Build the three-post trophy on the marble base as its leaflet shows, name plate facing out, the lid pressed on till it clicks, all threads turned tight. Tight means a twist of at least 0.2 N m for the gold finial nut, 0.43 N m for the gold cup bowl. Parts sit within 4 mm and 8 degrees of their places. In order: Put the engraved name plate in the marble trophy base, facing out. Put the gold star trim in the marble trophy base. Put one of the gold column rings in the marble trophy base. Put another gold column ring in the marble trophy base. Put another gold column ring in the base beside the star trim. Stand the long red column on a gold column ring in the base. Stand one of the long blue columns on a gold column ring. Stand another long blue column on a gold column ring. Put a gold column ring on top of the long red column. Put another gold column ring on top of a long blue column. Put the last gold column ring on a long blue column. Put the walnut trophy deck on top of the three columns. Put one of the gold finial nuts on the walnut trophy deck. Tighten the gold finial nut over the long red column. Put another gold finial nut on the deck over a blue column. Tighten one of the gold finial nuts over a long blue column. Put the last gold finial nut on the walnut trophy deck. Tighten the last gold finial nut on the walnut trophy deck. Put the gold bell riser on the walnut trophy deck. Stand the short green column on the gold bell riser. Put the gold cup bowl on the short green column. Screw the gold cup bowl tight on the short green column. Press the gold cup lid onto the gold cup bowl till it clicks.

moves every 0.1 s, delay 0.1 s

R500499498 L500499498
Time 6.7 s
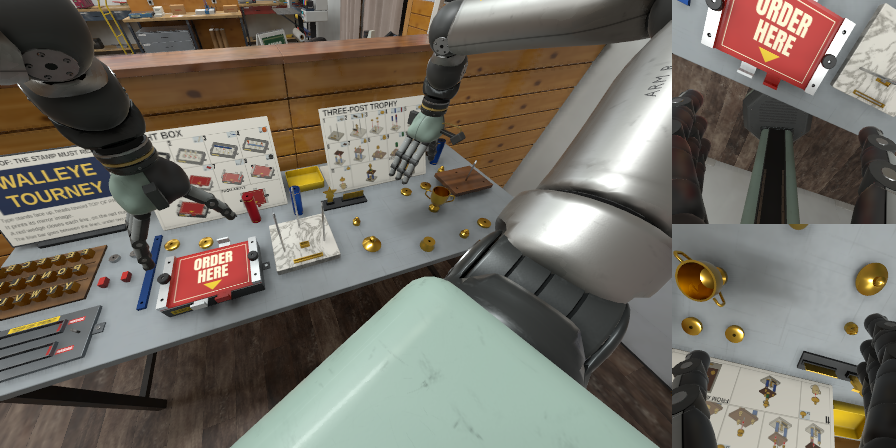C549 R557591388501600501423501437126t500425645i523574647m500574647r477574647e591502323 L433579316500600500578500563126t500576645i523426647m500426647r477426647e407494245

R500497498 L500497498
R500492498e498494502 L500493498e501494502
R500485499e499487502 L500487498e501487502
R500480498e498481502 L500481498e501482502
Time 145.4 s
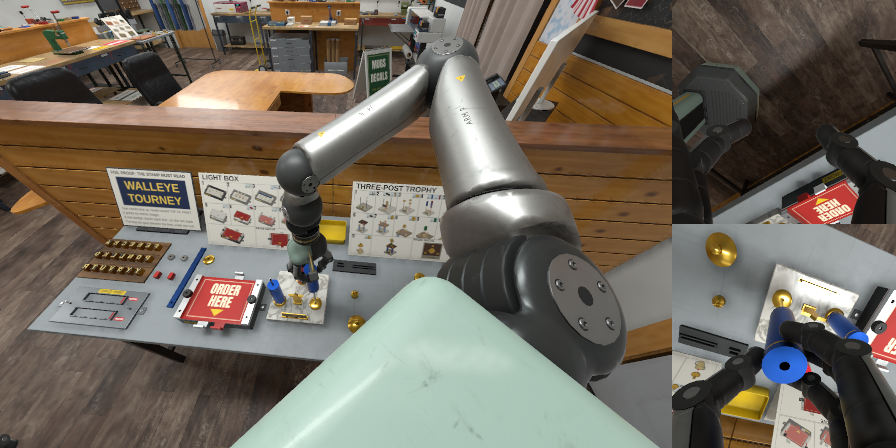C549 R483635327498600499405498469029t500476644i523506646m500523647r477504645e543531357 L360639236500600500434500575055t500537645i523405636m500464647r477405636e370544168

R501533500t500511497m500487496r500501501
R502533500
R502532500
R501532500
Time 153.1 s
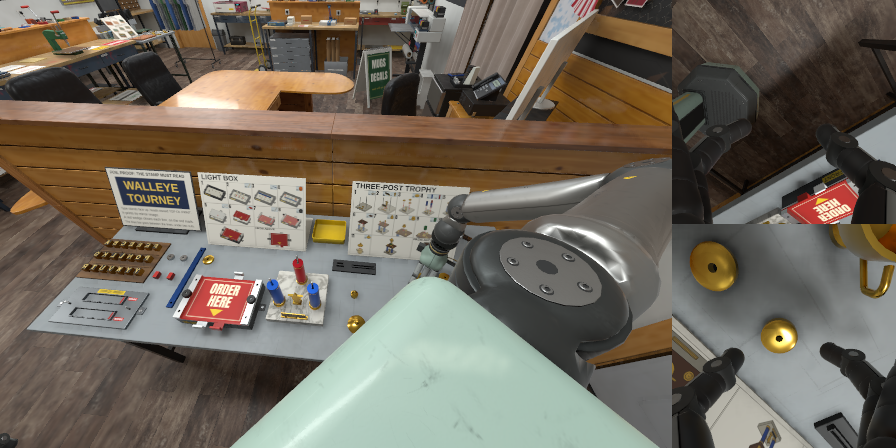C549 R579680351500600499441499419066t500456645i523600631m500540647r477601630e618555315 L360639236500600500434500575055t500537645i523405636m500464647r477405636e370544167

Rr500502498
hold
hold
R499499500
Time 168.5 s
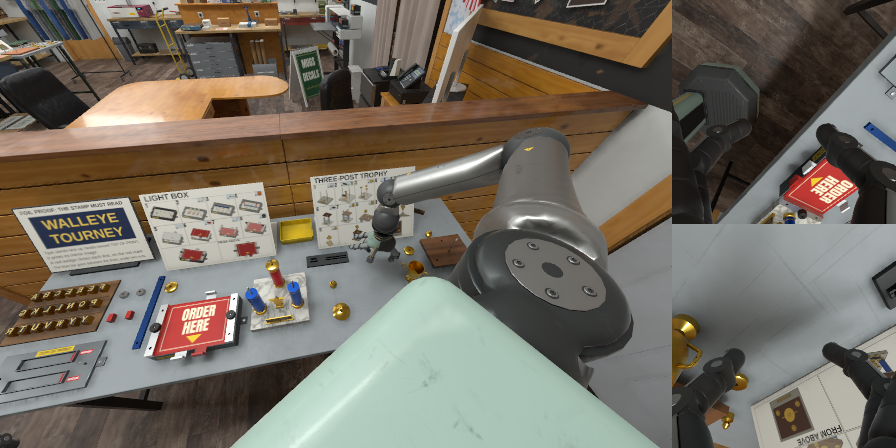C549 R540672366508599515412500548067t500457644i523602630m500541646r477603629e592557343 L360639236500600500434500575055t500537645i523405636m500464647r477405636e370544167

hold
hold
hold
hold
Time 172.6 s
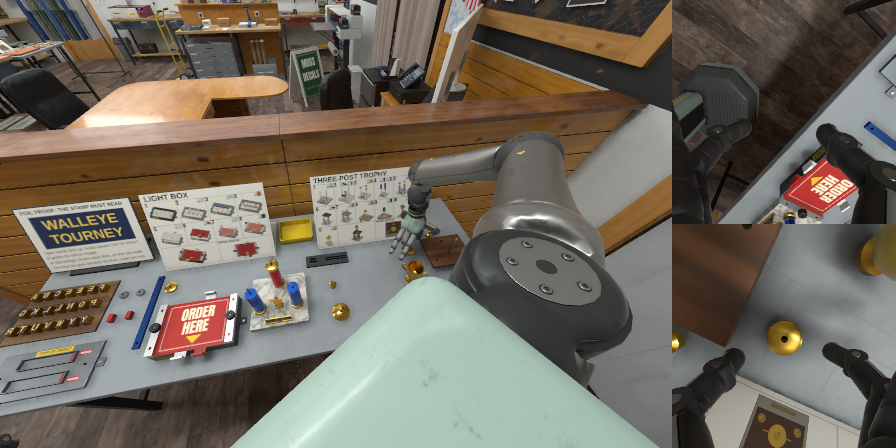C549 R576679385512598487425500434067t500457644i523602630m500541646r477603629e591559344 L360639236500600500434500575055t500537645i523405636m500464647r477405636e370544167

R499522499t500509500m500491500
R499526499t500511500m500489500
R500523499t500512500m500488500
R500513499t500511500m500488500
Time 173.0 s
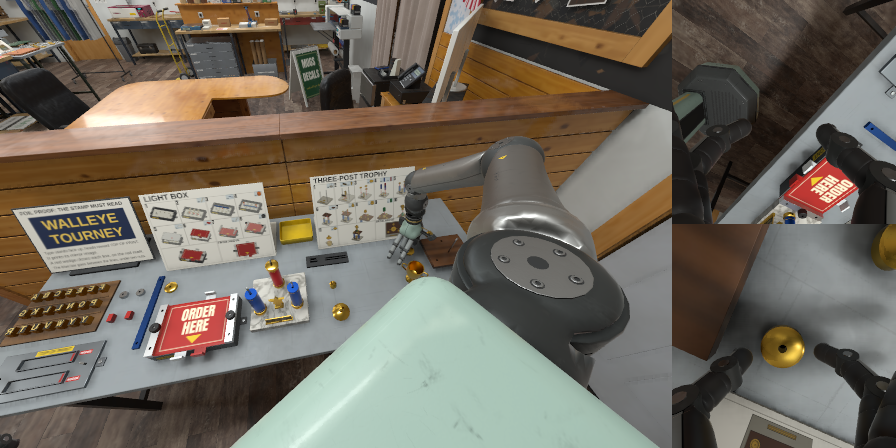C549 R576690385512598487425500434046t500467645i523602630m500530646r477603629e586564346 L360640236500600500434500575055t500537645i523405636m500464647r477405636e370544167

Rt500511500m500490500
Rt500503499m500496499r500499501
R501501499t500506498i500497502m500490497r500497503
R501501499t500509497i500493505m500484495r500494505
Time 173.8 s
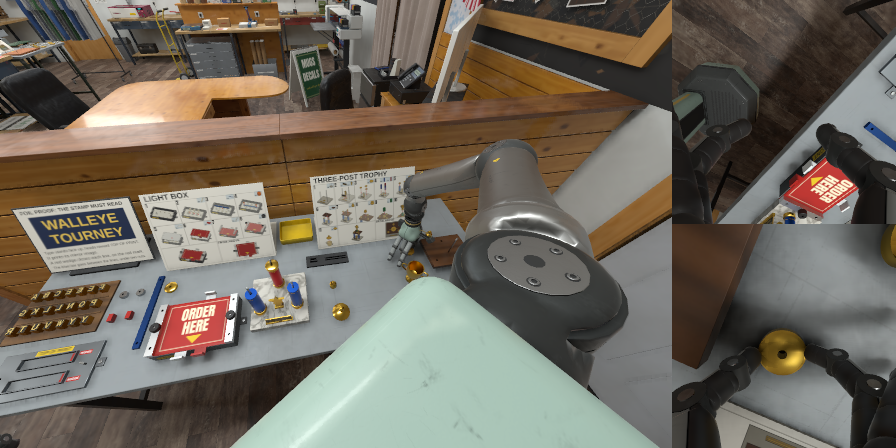C549 R576691385512598487425500434036t500471644i523595635m500525646r477596635e585565347 L360640236500600500434500575055t500537645i523405636m500464647r477405636e370544168

Ri500493504r500493504
Ri500493504r500493504
Ri500493504r500493504
Ri500493504r500493504
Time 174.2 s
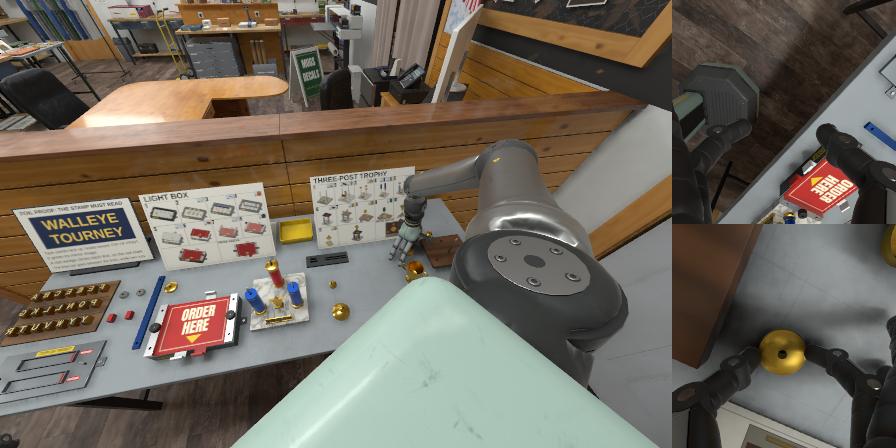C549 R576691385512598487425500434035t500472645i523586641m500525646r477587640e585565347 L360640236500600500434500575055t500537645i523405636m500464647r477405636e370544168

Ri500493504r500493504
Rr500494503
hold
hold
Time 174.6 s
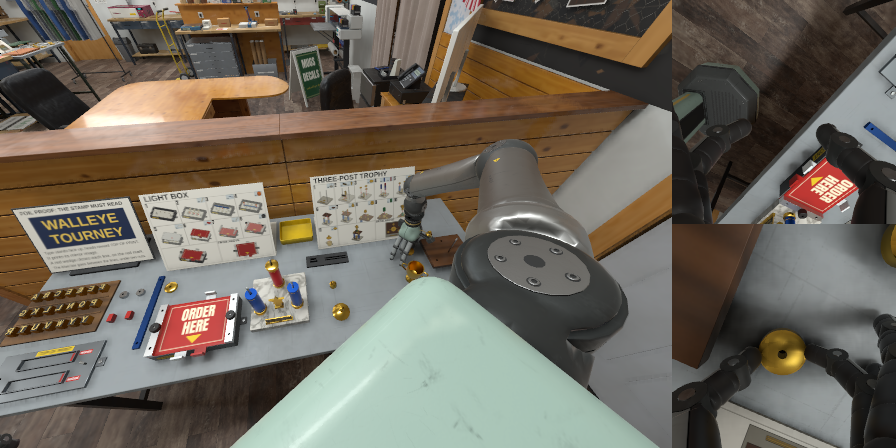C549 R576691385512598487425500434035t500472645i523579645m500525646r477580644e585565347 L360640236500600500434500575055t500537645i523405636m500464647r477405636e370544168

hold
R500499499
hold
Rt500509498m500487496r500498501
Rt500507498m500488497
Rt500506498m500490497
Rt500507498m500489497
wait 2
R501492499
R500484499
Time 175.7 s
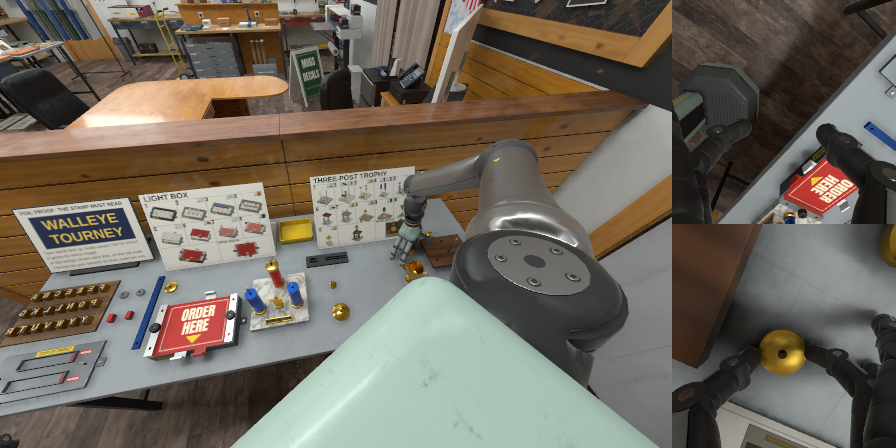C549 R576690385512598487425500434036t500471645i523578645m500525646r477578645e586564346 L360640236500600500434500575055t500537645i523405636m500464647r477405636e370544167

R493479498t500506499m500492498
R484476496500501500500t500504499i500502499m500494498r500502499
R471469493i500503498r500504498
R460463489500502500500i500504497r500505498
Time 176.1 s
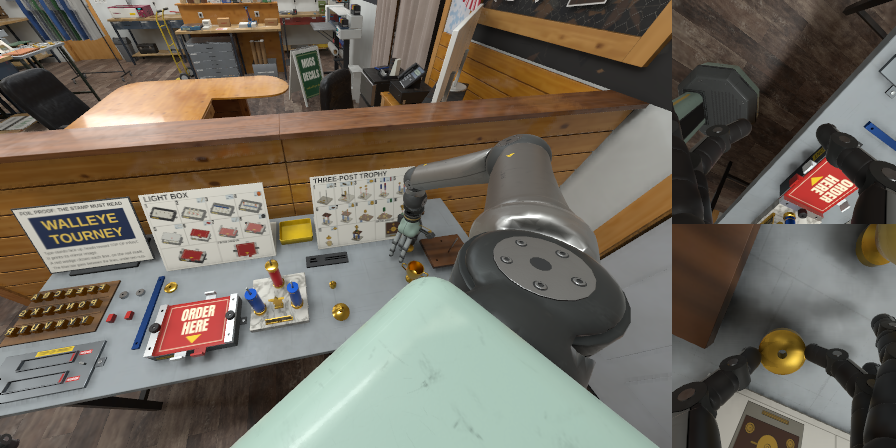C549 R572682384511599487424500434036t500471645i523579645m500525646r477578645e589561345 L360639236500600500434500575055t500537645i523405636m500464647r477405636e370544167

R452462486500502500500t500505499m500492498r500504498
R451464483500502500500t500507499i500501499m500491498r500501500
R447467482499502500500t500508498i500499501m500489497r500498501e485490509
R447471480499502499500t500509498i500497502m500487497e476490515
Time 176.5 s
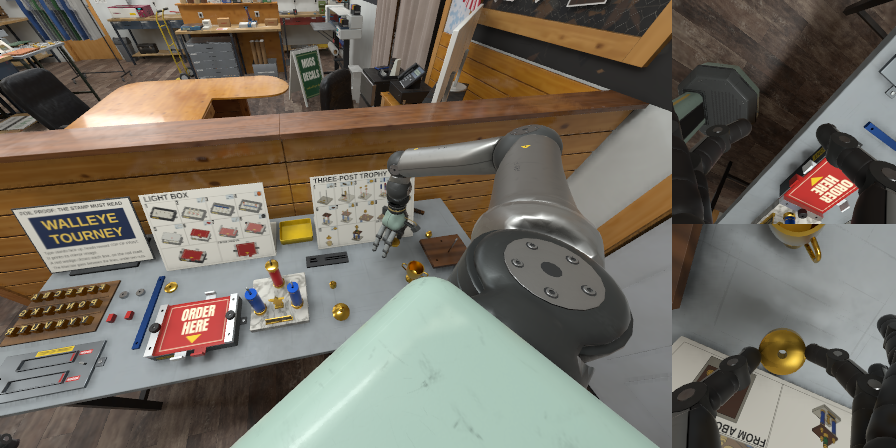C549 R553666379511599488423501436036t500471645i523582643m500525646r477583643e589557345 L360640236500600500434500575055t500537645i523405636m500464647r477405636e370544167

R446474479499502499500t500510497m500486496
R445476478499502500500t500508498i500497501m500488497r500498501e470490515 Le499500502
R446478477499502501500t500507498i500498501m500489497e466486515 Le500500502
R444479477500503501500t500506499m500491498r500498501e460480515
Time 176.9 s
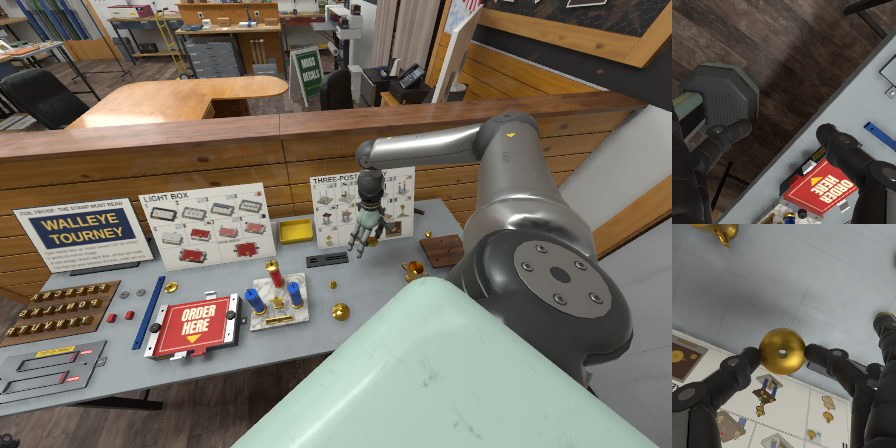C549 R526654369511599487421501439036t500472645i523578645m500525646r477580644e575551353 L360640236500600500434500575055t500537645i523405636m500464647r477405636e370544167

R445482476500503500500t500505499i500501500m500493499r500499500e457484515 Le500500501
R443483474t500506499m500491498e452485512
R444486474499502500500t500508498m500489497e450486509
R444486474500503500500t500506499i500499500m500490498r500499500e447487505
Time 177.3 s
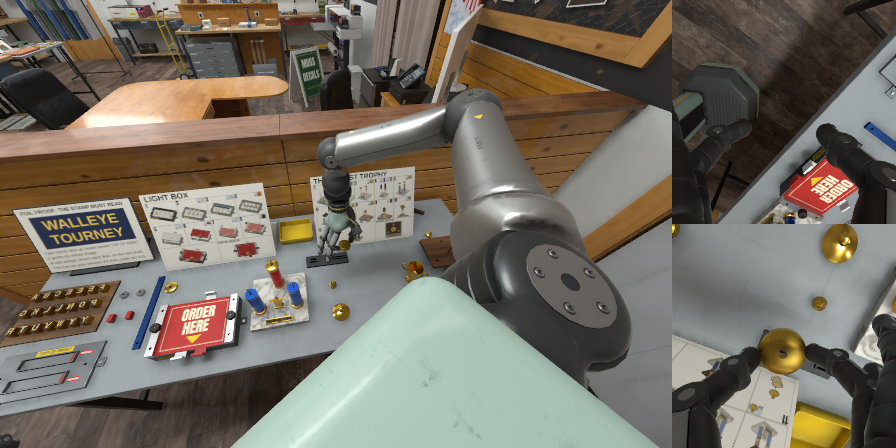C549 R501646359511599487419501442036t500471645i523579645m500525646r477579645e555543358 L360640236500600500434500575055t500537645i523405636m500464647r477405636e370544167

R444488473t500505499i500500499m500492498r500501500
R444490473499502501500t500506499m500491498e447493499
R444491472499502501500t500505499i500503499m500493498r500502499e443488494
R444493472500502501500i500504499r500503498e444493491
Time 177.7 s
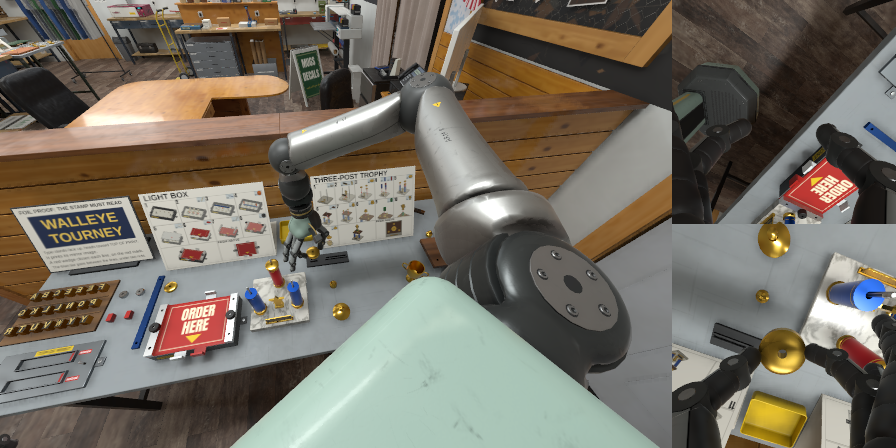C549 R479641349510598486417501445036t500471645i523579644m500525646r477580645e538540358 L360639236500600500434500575055t500537645i523405636m500464647r477405636e370544167

R444494472500502501500i500503499e446500488
R444495472500502501500i500502499r500503498e446502484
R446497472r500502499
R450498473500501500500i500502499
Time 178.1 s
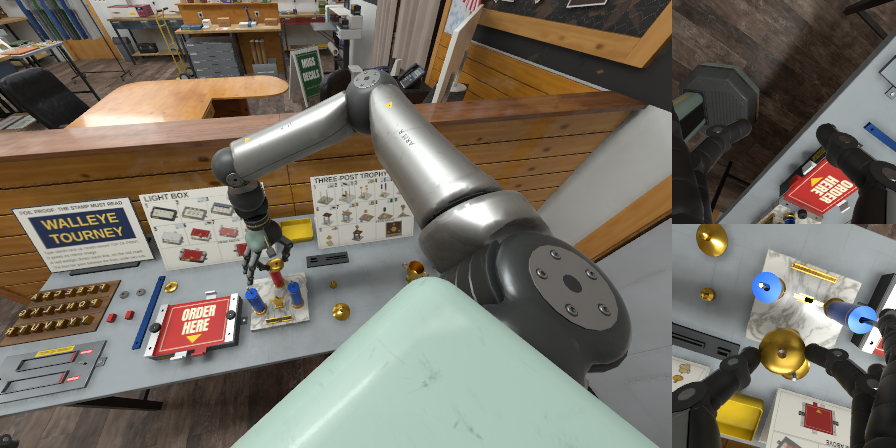C549 R450639335510599486415501447036t500471645i523583643m500525646r477583643e508539350 L360640236500600500434500575055t500537645i523405636m500464647r477405636e371544167

R462499479
R474501485500501501500
R487500492
hold
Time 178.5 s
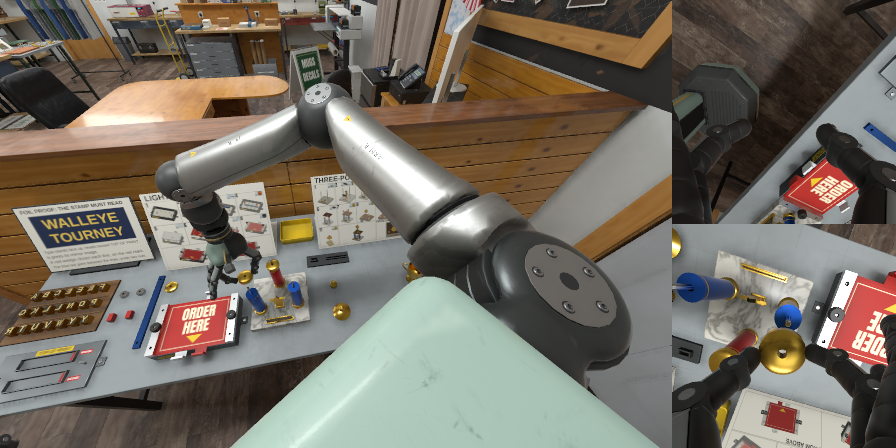C549 R435639328510598486414501448036t500471645i523584642m500525646r477584642e497541345 L361640236500600500434500575055t500537645i523405636m500464647r477405636e371544168

hold
hold
hold
hold
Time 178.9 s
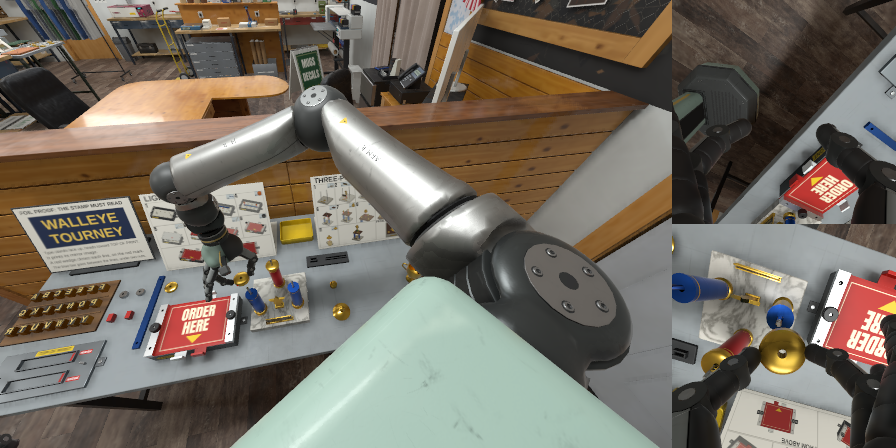C549 R434639327509599486414501449036t500471645i523584642m500525646r477584642e495541344 L360639236500600500434500575055t500537645i523405636m500464647r477405636e370544167

hold
R503500500
R503500501
hold
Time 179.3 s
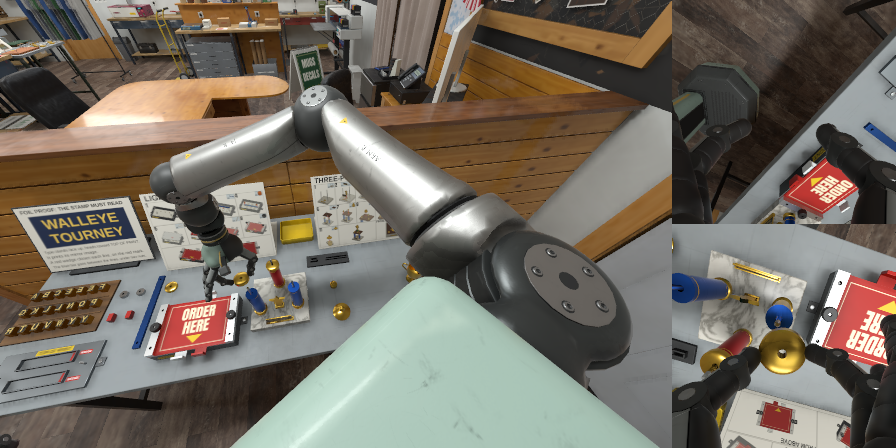C549 R434639327509599486414501449036t500471645i523584642m500525646r477584642e496541344 L360640236500600500434500575055t500537645i523405636m500464647r477405636e371544167

hold
hold
R506501493499500499500
R511503488
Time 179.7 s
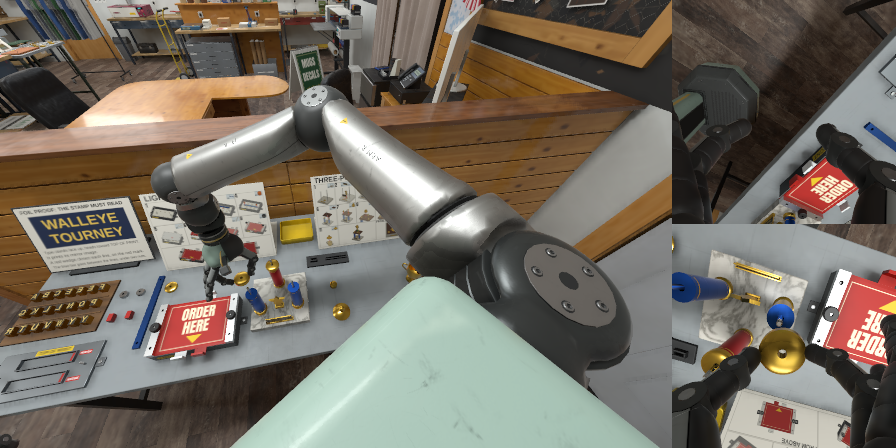C549 R434639327509599486414501449036t500471645i523584642m500525646r477584642e496541344 L360639236500600500434500575055t500537645i523405636m500464647r477405636e371544167

R510506490
R506507495
R503505499
hold
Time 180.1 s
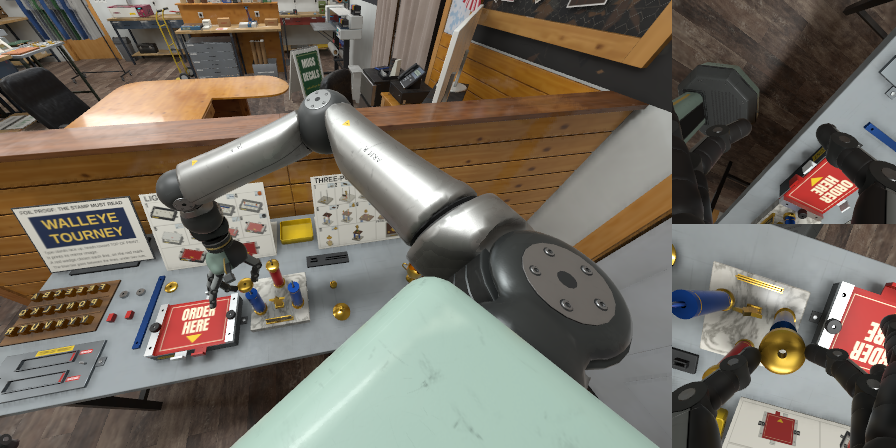C549 R437642324510598485414501449036t500471645i523584642m500525646r477584642e497543345 L360639236500600500434500575055t500537645i523405636m500464647r477405636e371544167

hold
R502499499
hold
R503499499499500499500
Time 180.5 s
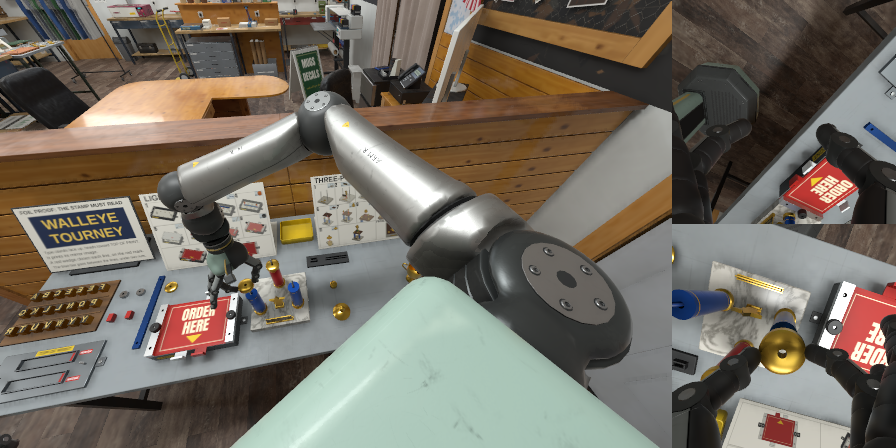C549 R437642324510598485414501449036t500471645i523584642m500525646r477584642e497543345 L360640236500600500434500575055t500537645i523405636m500464647r477405636e371544167

R503500499
R502502499
R501504500500499500500
R501504500
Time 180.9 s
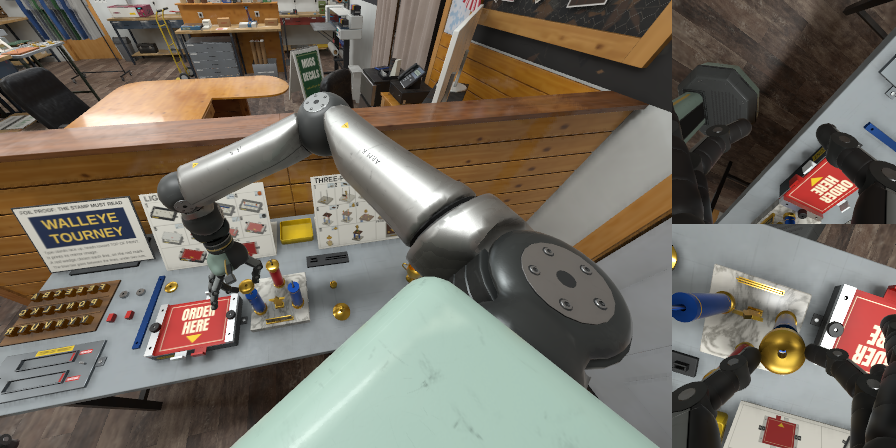C549 R437643323511598484414502448036t500471645i523584642m500525646r477584642e496544345 L360640236500600500434500575055t500537645i523405636m500464647r477405636e371544167

R502504500
R502504500
R502503500
R502503499
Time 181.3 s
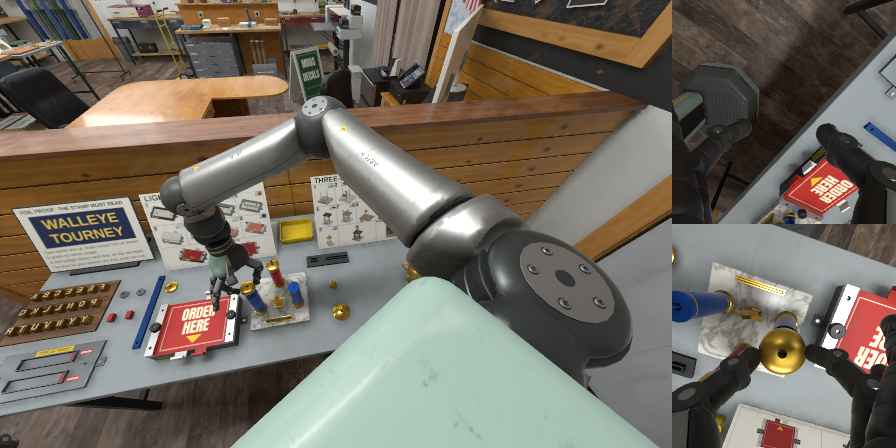C549 R438645324512598484415502448036t500471645i523584642m500525646r477584642e496545345 L360640236500600500434500575055t500537645i523405636m500464647r477405636e371544167

R502504499
R501504500
R501503500
R502502500
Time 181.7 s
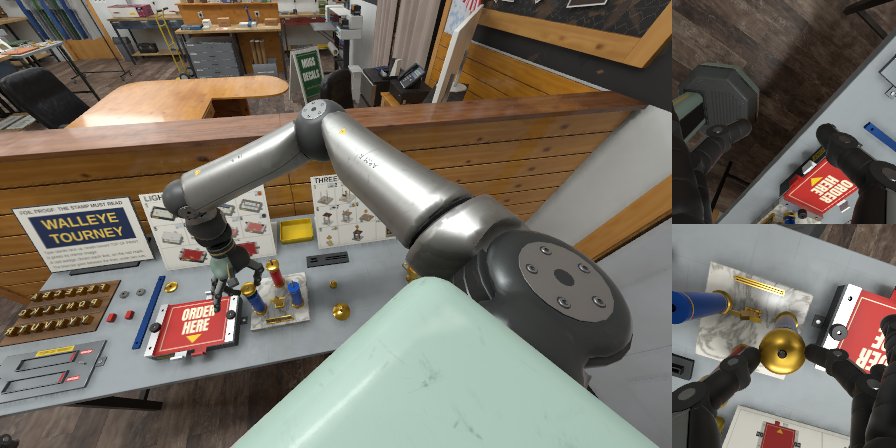C549 R437647324512598484415502448036t500471645i523584642m500525646r477584642e496546345 L360639236500600500434500575055t500537645i523405636m500464647r477405636e371544167

hold
hold
hold
hold
R502505499e496501497
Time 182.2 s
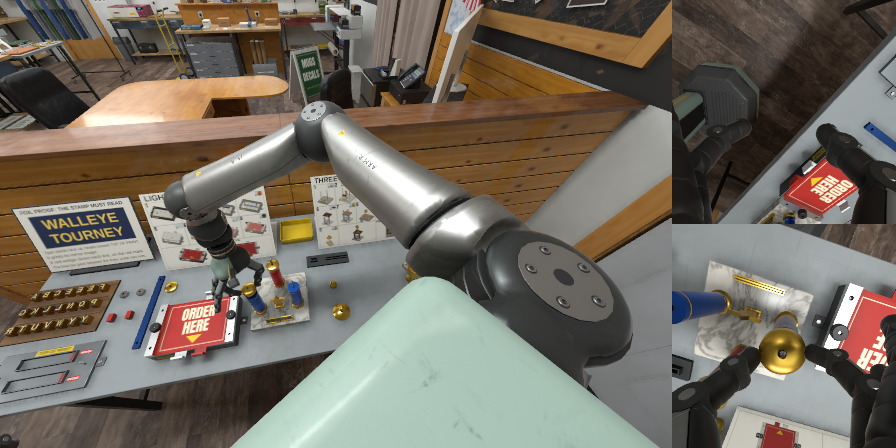C549 R438648324512598484415502448036t500471645i523584642m500525646r477584642e496547345 L360639236500600500434500575055t500537645i523405636m500464647r477405636e371544167

R502511499
R501513500
R501510500
R502506500
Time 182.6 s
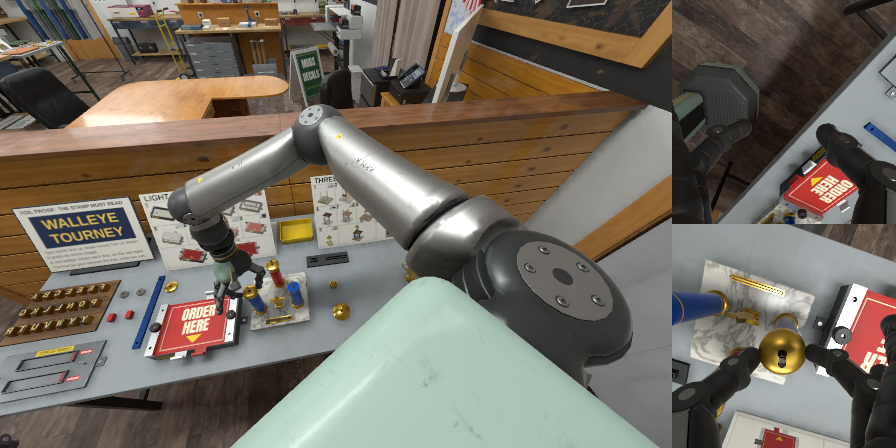C549 R437652324512598484415502448036t500471645i523584642m500525646r477584642e494549344 L360640236500600500434500575055t500537645i523405636m500464647r477405636e371544167

hold
hold
Rt500506498i500499500m500492498
Rt500504499m500495499
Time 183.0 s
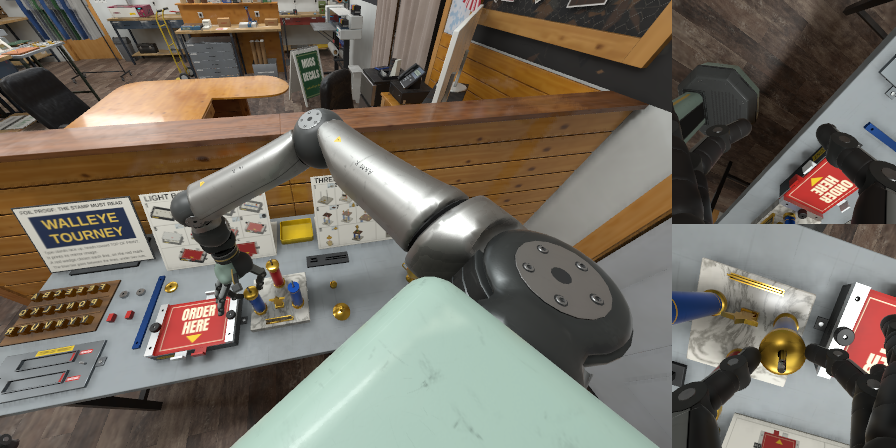C549 R438653324512598484415502448036t500471645i523583642m500525646r477584642e494550344 L360640236500600500434500575055t500537645i523405636m500464647r477405636e371544167

Rt500501500i500500501m500498500
Rt500499500i500501500m500501500
hold
Rt500499500m500501500
Rt500498500
Rt500496500m500503500
Rt500493500i500506496m500508500r500506496
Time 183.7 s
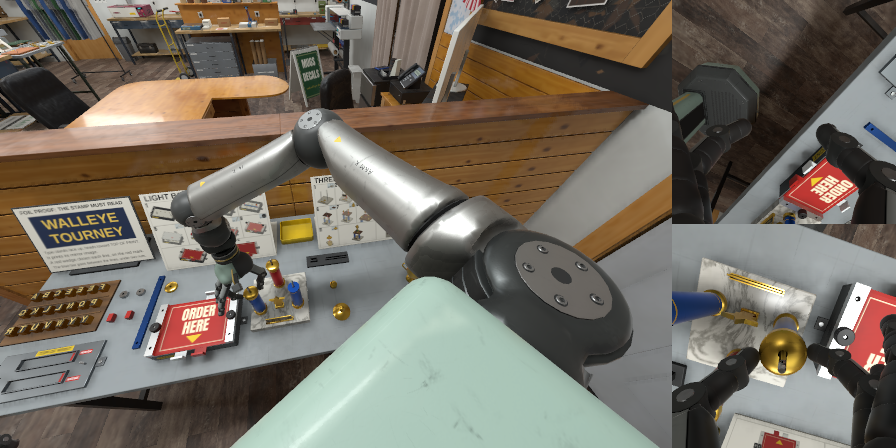C549 R438653324512598484415502448041t500469645i523584642m500528647r477584642e495550344 L360640236500600500434500575055t500537645i523405636m500464647r477405636e371544167

Rt500493500i500512492m500509500r500511493
Rt500495500i500513491m500506500r500512492
Ri500512492m500503500r500510493
Ri500508494r500507495
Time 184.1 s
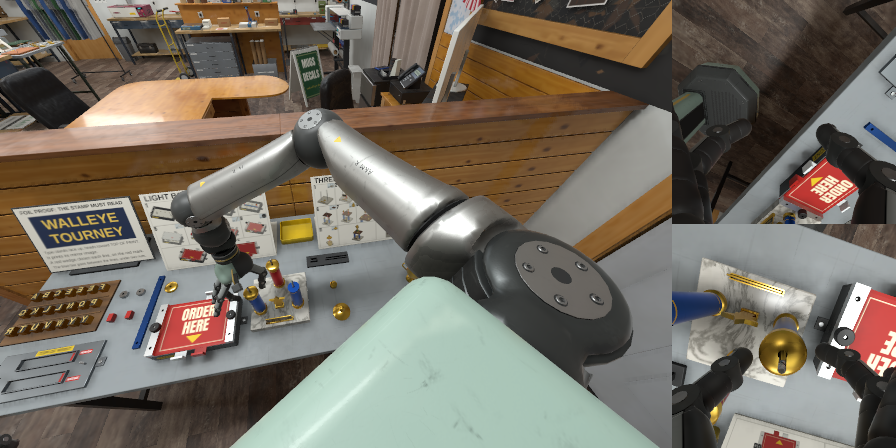C549 R438653324512598484415502448055t500463645i523597634m500535647r477595635e495550344 L360640236500600500434500575055t500537645i523405636m500464647r477405636e371544167

R501499500i500505496r500506496
Ri500503497r500505497
R502497500
R502485500r500501499
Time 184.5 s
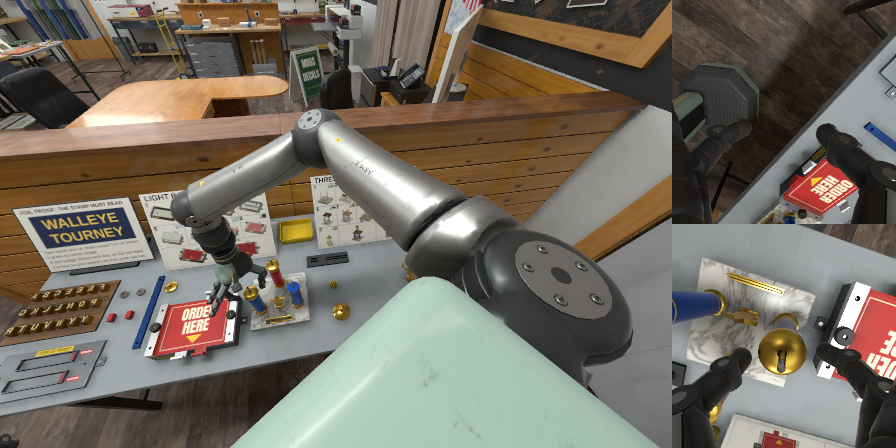C549 R438653324512598484415502448055t500463645i523602630m500535647r477601630e495549344 L360640236500600500434500575055t500537645i523405636m500464647r477405636e371544167

R504473501r500502498
R512464506
R522463512e520469508
R534465520e531464511
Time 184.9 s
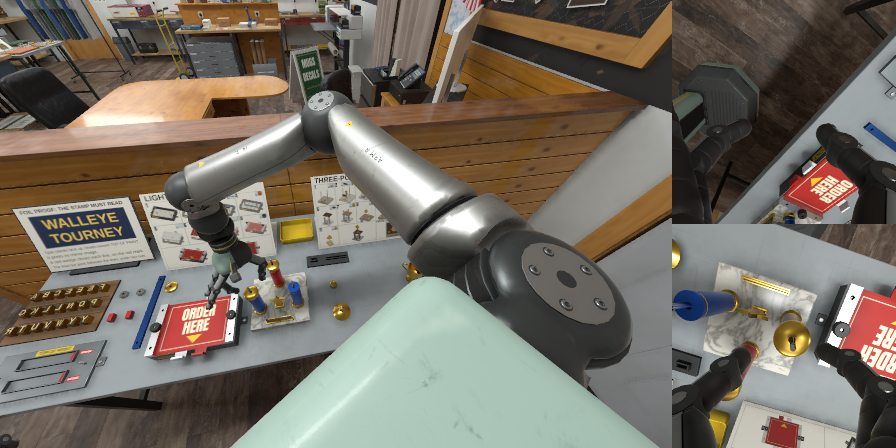C549 R442640326511598484415501448055t500463645i523602629m500536647r477601631e501540347 L361640236500600500434500575055t500537645i523405636m500464647r477405636e371544167

R545469528e542470514
R551476534500500500500
R552483536501500501500
R553488537503500501500
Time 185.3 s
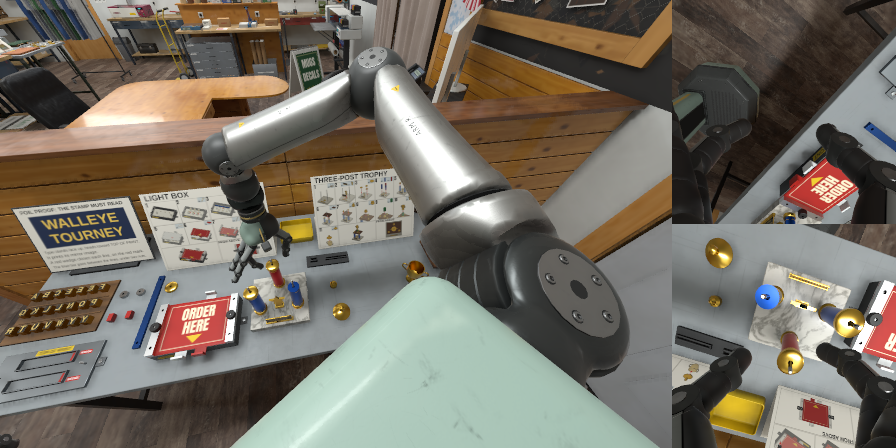C549 R462629340510598485415501448055t500463645i523602629m500536647r477601631e523530354 L360639236500600500434500575055t500537645i523405636m500464647r477405636e370544167

R554492539504500502500e554494507
R553494540505500503500e554495503
R552497540505501503500e552499500
R551499540505500502500e549504498
